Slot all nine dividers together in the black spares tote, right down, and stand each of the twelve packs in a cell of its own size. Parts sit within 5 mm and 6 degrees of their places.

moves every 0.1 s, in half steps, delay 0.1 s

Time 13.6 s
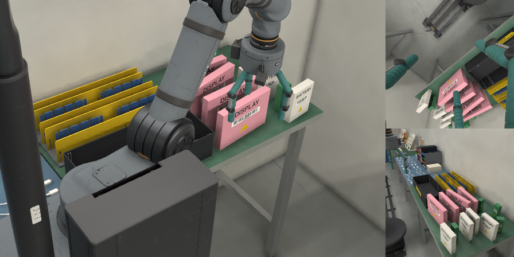C540 R553730539500600500420500441128e520629498

hold
R500506500
R500520500e500518500
R500536500e500536500
R500544500e500544500
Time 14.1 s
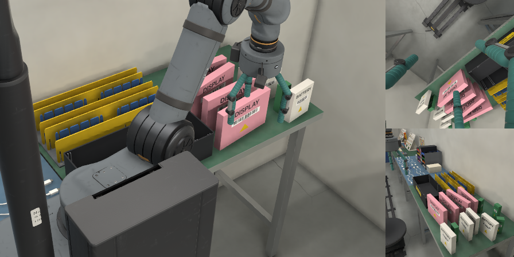C540 R552734539500600500420499441128e521633498

R500540500e500542500
R500528500e498534498
R500512500
hold
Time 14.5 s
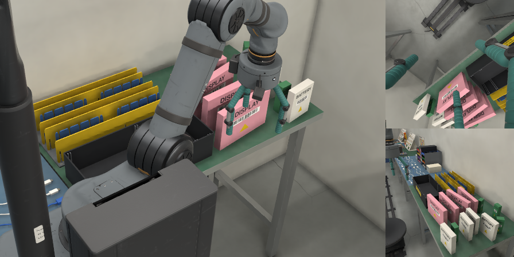C540 R552740539500600500420500440128e520640498

hold
hold
hold
B500499500
B500494500
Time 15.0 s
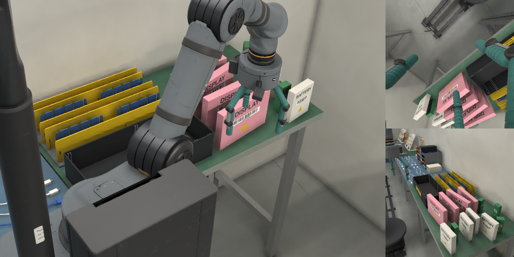C540 R552740539500600500420500441128e520639498

B500484500
B500472500
B500461500
B500452500
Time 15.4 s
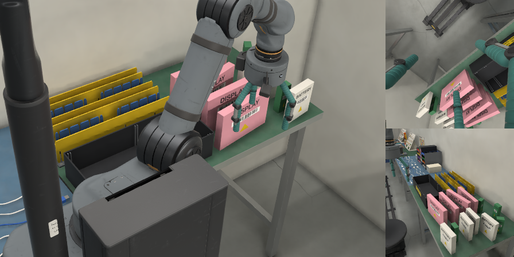C540 R561740546500600500420500441128e529639504

B500444500
B500439500
B500435500
B500434500
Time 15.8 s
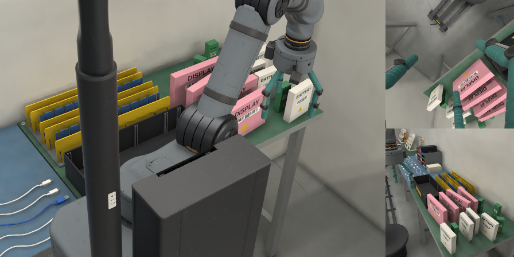C540 R582740561500600500420500441128e550639520

B500434500
B500436500
B500439500
B500445500
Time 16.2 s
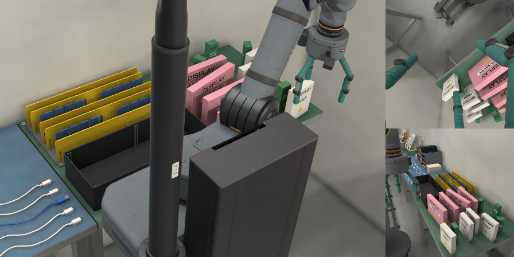C540 R605740578500600500420499441128e572639537

B500453500
B500462500
B500472500
B500483500
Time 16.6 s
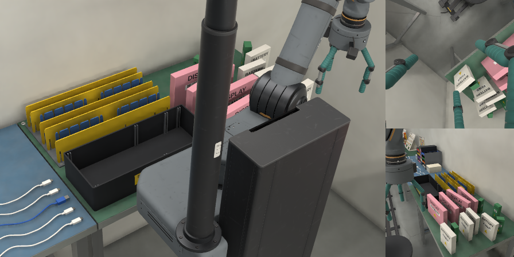C540 R619741588499600499420499441128e586640547

R498498498
hold
hold
hold
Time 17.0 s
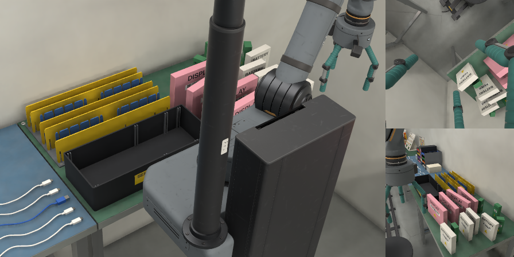C540 R619740589500600500420500440128e587639548

hold
hold
hold
R496498499
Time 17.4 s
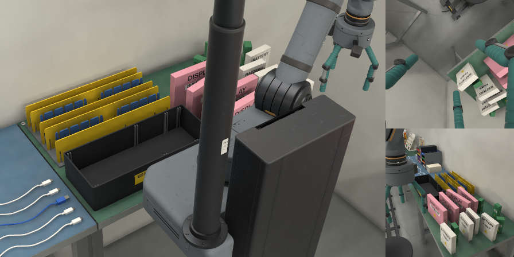C540 R620740589500600500420500441128e588639548

R479494504500504500500
R454488508500510500460
R418486513500516500460
R393490519500522500460
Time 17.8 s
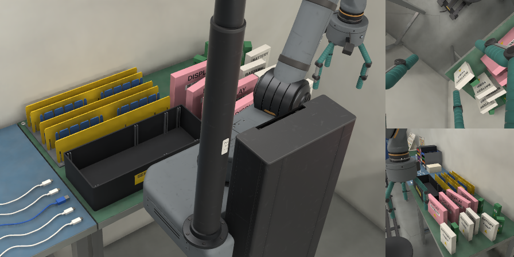C540 R610738591500600500416500446122e581637547

R382494521500528500460
R380498521500530500460
R381498519498532502460
R379500518498534502460
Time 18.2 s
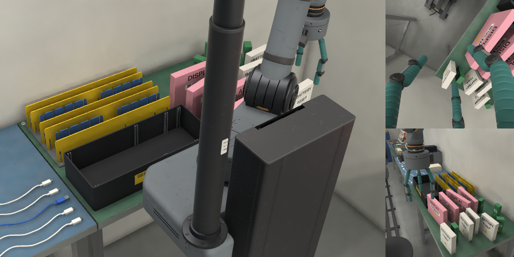C540 R584737595500600500406500466087e565633548

R378500520500536502460
R380500521500538502460
R380500521500538502460
R381500519500538502463
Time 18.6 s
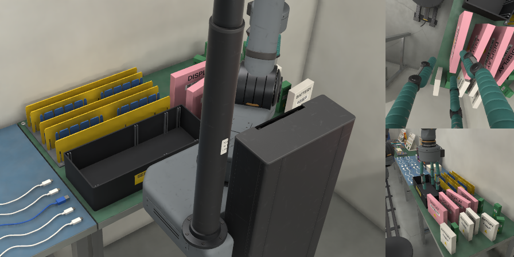C540 R558737600500600499400500494051e550632551

R381500519502540500500
R380500521502542500500
R380500521500540502500
R380500521500540502500
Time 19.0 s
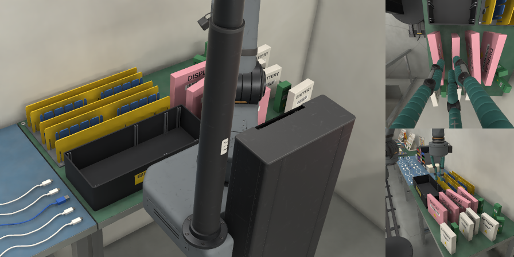C540 R532737604501600499403501524023e535632554

R380504521502540502500
R381508519502538502500
R383516519502538502500
R385530519502536500500
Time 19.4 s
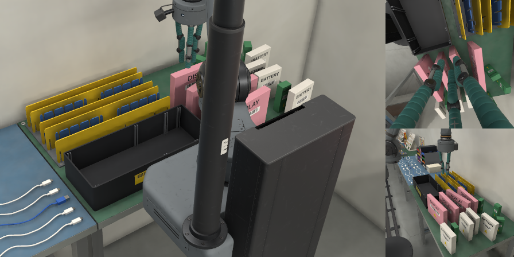C540 R507739608500600500414500551023e520636559

R393550519502534500500
R405570517502534502500
R426588513502532502500
R449598511502528502500
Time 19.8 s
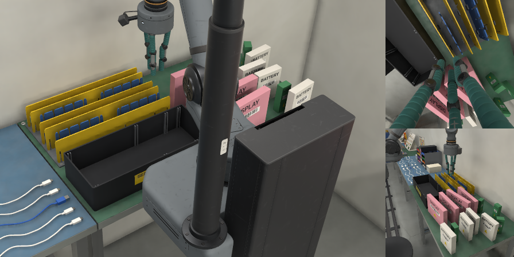C540 R486754612501600499430501571023e504644568

R468592506502522502500
R485578503502516500500
R495556503504510501500
R500536502504506503500
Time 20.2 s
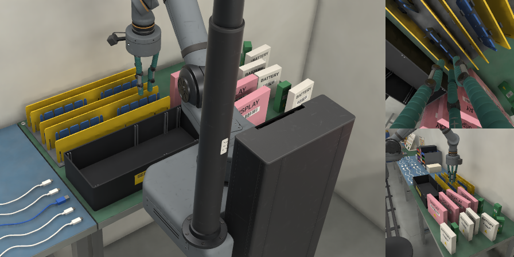C540 R481770612501600499439501579023e498652575

R502518500
hold
R502500502500500500500
hold
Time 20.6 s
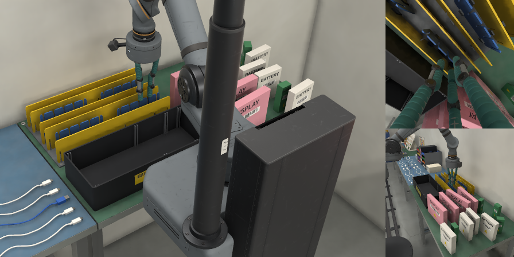C540 R481773613500600500440500580023e497655577

hold
R504508501
R506518503
R504528503
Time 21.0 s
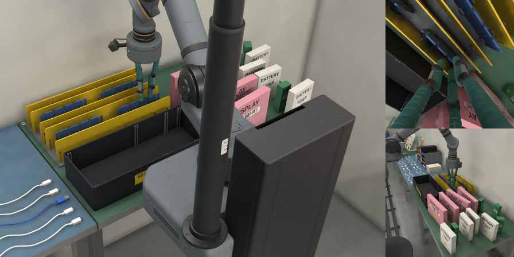C540 R482775613500600500440500580023e497656578

R502532502
R500528502
R500522500
R500512500500500500500
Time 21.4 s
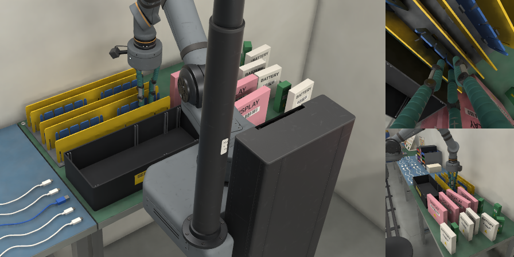C540 R482781613500600500440500580023e496660580

R500504498
hold
R500500500500500500477
hold
hold
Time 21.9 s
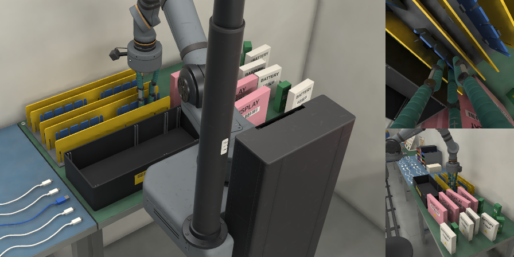C540 R482781613500600500440500580019e496660580

hold
hold
hold
hold
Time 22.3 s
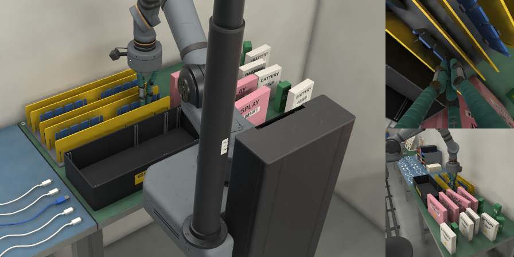C540 R482781613500600500440500580008e496660580

hold
R500480500
R500458498
R501434496
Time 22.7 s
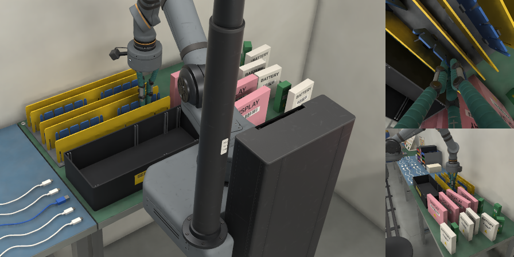C540 R482779613500600500440500580007e497657579

R505416495500498498500
R515400486498478498500
R525398474498456500500
R537416462498432500500e552444449
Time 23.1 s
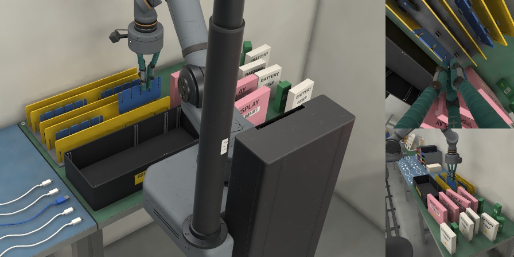C540 R484760611500600501432500573007e503645568

R548440452498416500500
R555468447496408499500
R557488443496408497500
R558504441498408498500
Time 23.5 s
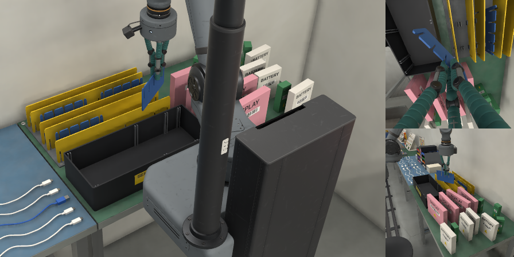C540 R494748601500600501402500520007e514636558

R557514443498408500500
R552528449498416500500
R542540459498430500500
R525542474498452500500
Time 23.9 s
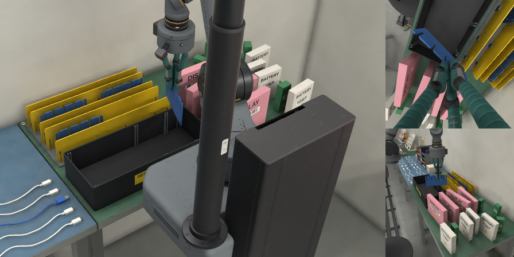C540 R506753589500600501410500457007e521634554

R510532490498472500500
R503518496498486498500
hold
hold
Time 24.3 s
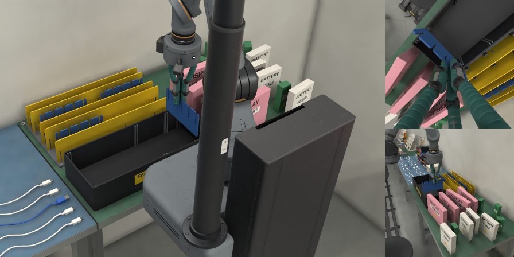C540 R508759587501600499420500440007e521635557

hold
R500502502500500502500
R499506504
R499514504
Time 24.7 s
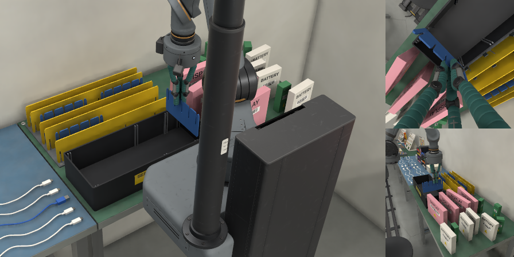C540 R508759587500600500420500440007e521635558

R500522500
R500530500
R500536500
R500548500
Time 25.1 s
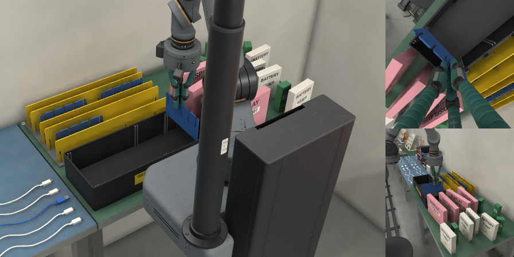C540 R508764587500600499420500440007e519639563

R500558500502500502500
R500560500
R500554500
R500540500
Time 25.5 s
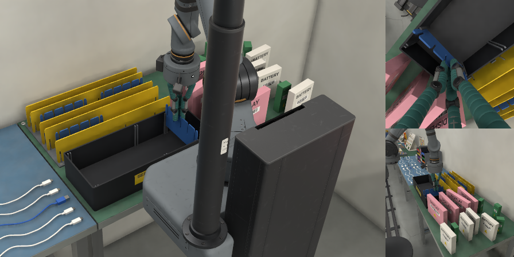C540 R508777587499600500420499441007e515647573

R500526502
R500512502
hold
hold
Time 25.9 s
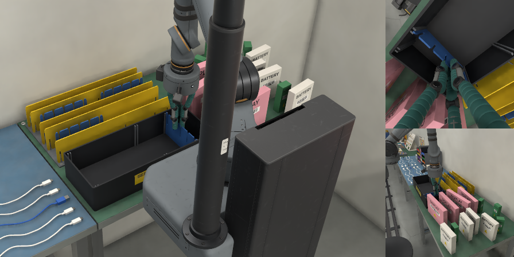C540 R508781587499600500420499441007e514650576

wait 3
R498498502
hold
hold
R498500502500500500510
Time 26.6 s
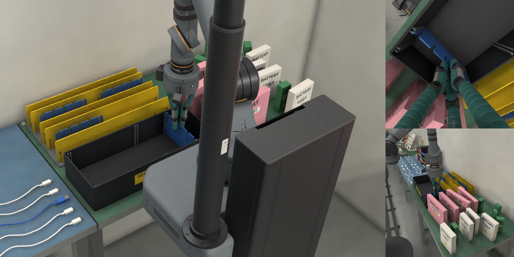C540 R508781587499600499420499441007e514650576

hold
hold
hold
hold
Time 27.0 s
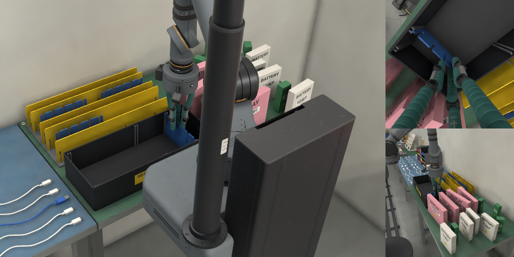C540 R508781587499600499420499440017e513650576

hold
hold
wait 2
R502500498
hold
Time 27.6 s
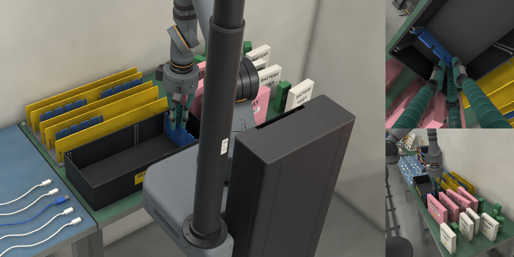C540 R508781587499600499420499440017e514650576

hold
hold
R500478500
R495456503500504500500
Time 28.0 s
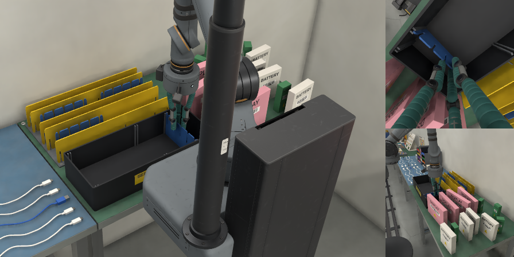C540 R508780587499600499420499440017e514648574

R475450526500526500500
R451458554500550500500
R431472577498572498500
R421486587498588498500
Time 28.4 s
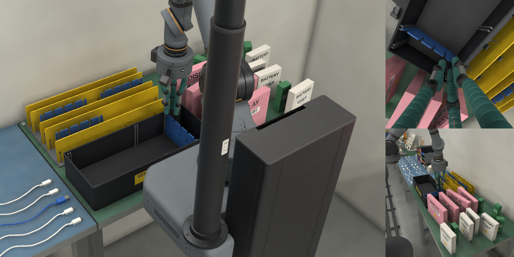C540 R499770597499600499404499471017e511645571

R418494591500596498500
R421498589502598500500
R421502589502598500500
R421504587502594498500
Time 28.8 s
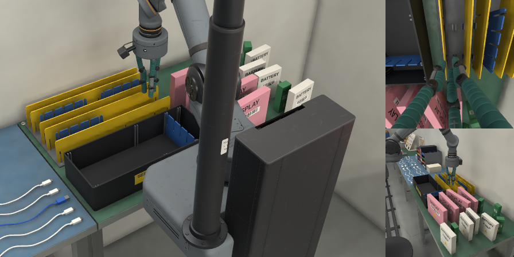C540 R482770617500600498409501542017e499656578

R429508578504578499500
R441510566504558501500
R459512547504536501500
R476514530504520501500
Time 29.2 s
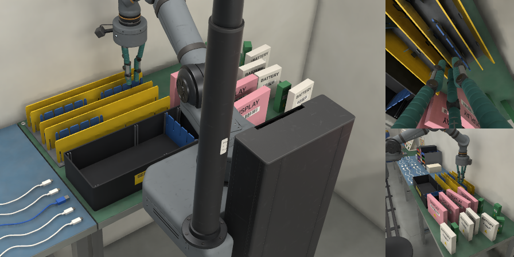C540 R469772631501600498437502578017e491671584

R487510514502510500500
hold
hold
hold
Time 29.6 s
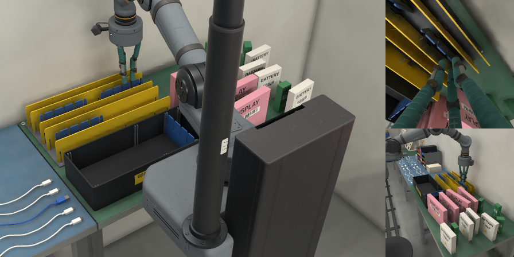C540 R468773632501600499441501581017e490673585

R502520500502498502500
R502538500
R502542500502498502500
R500532502
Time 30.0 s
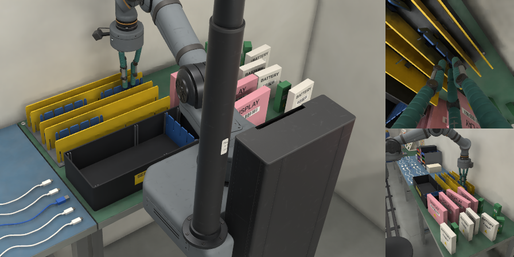C540 R468779633500600500440500580017e490676586

R500518500
R500506500
hold
R500500500500500500483
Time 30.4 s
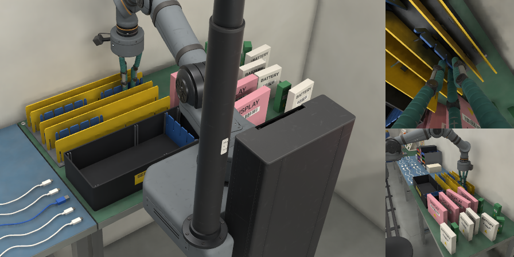C540 R468782632499600500440499580017e490677586

hold
hold
hold
hold
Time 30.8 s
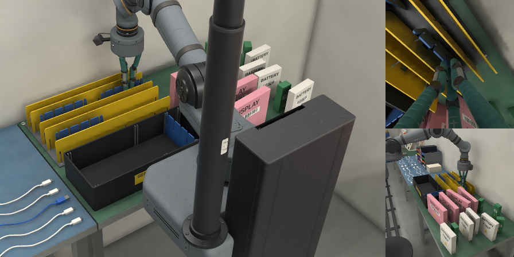C540 R468782632499600500440500580008e490677586

hold
hold
hold
R500480500
R500456500
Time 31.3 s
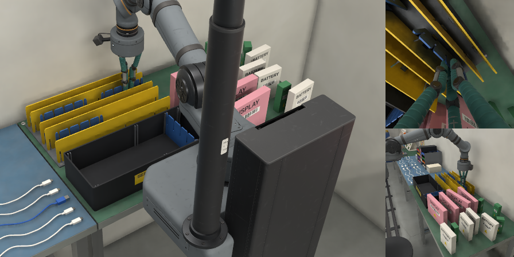C540 R468781632499600500440500580007e490676586

R501430496
R504414489
R510402469
R516402446498496498500
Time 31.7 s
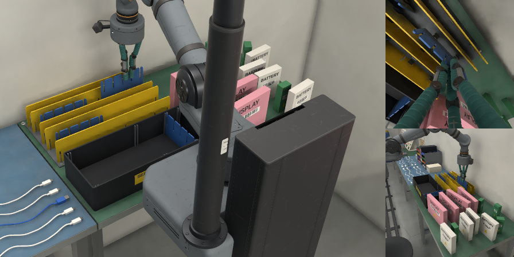C540 R469765631499600501440499580007e492663581

R525418417498470498500
R531442398498442498500
R534466390496422497500e539428430
R535484388497410495500e540444436
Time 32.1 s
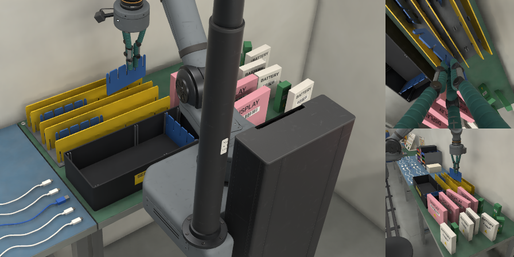C540 R474749613499600502420498559007e499643565

R534498392496406497500e536454439
R534504394496406497500e531464445
R532512394496408497500
R531518396496412497500
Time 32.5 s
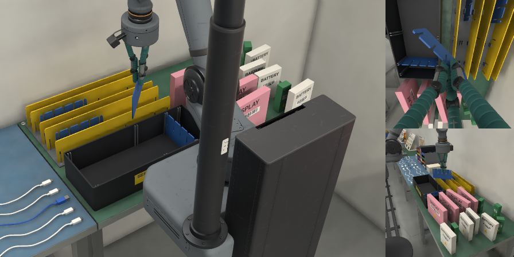C540 R481749590500600502400500494007e507634551

R529530410496424497500
R523538429496440497500
R512538455496462499500
R506530481498478500500
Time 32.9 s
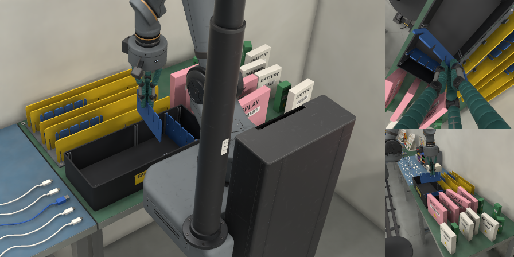C540 R487755572501600501416501446007e508633547

R501518494
hold
hold
hold
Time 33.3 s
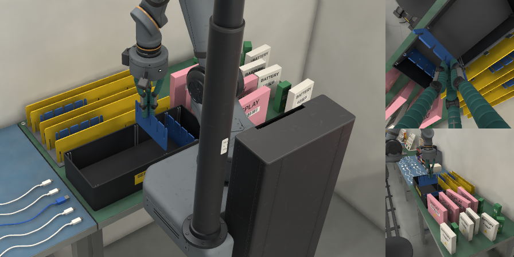C540 R487758571501600500419501441007e506634548

R502504500498498502500
R502510502
R500518502
R500522500
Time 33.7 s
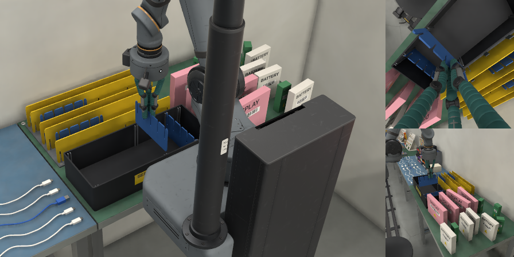C540 R487760571500600499420499440007e505635550

R500530498
R500538500
R500550500
R500558502
